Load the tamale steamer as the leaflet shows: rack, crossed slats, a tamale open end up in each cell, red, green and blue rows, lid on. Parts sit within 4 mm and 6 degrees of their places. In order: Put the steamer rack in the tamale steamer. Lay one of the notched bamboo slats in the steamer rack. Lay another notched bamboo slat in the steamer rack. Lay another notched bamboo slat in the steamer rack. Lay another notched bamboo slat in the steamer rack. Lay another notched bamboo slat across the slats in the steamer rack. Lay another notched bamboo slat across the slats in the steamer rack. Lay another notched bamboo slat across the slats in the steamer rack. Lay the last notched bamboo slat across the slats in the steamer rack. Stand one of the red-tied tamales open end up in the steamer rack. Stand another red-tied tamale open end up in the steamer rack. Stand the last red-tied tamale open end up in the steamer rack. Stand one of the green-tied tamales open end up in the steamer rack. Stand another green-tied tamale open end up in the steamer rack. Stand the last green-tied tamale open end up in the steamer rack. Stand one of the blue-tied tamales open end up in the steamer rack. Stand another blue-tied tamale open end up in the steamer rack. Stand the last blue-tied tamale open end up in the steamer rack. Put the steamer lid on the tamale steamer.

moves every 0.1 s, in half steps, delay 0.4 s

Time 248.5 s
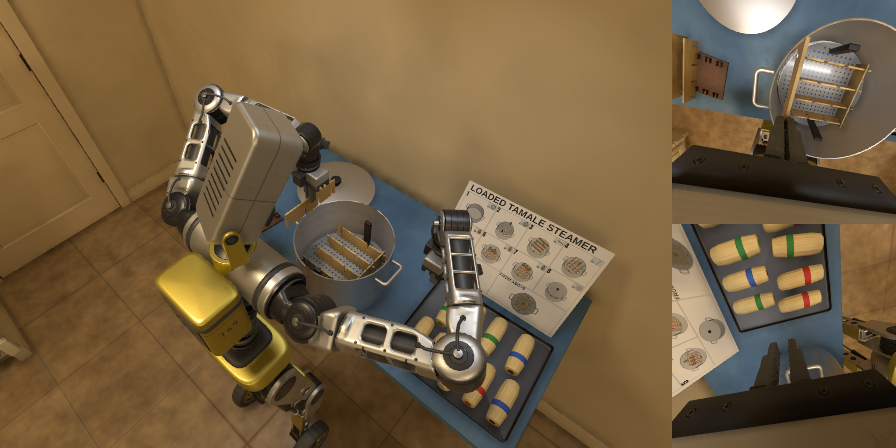C550 R563715380500600500434500425014e554667309 L484705440499600500573501431003e418649476

L564566456500498498500
L543590471
L523596484
L509588495e522536500
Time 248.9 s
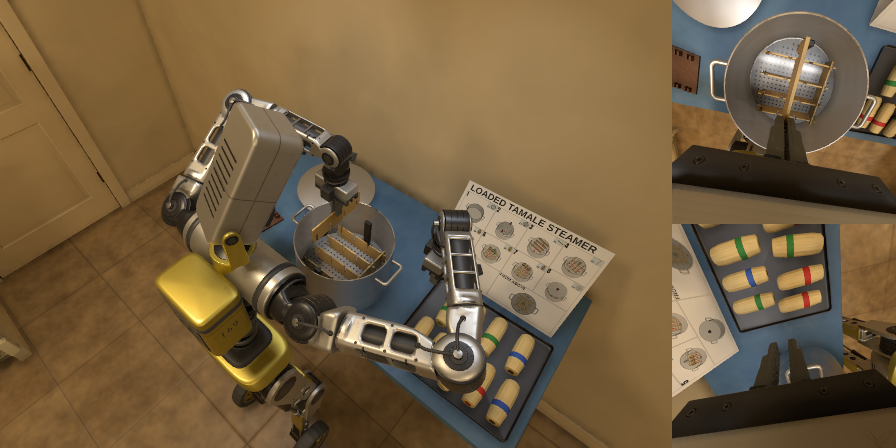C550 R563715380500600500434500425014e554667309 L504707424499600500575500434003e444648464

L502566500e512524502
L500538502
L500516502
hold
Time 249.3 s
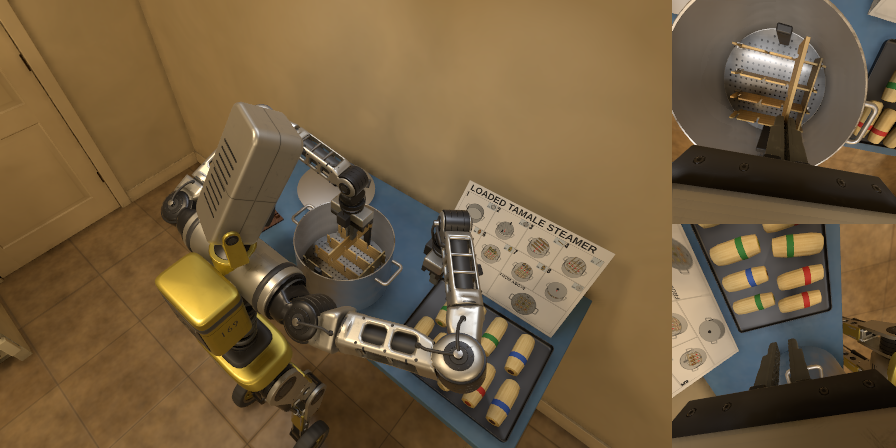C550 R563715380500600500434500425014e554667309 L510724420500600500575500434003e452654461

L500500500
hold
hold
L500520500
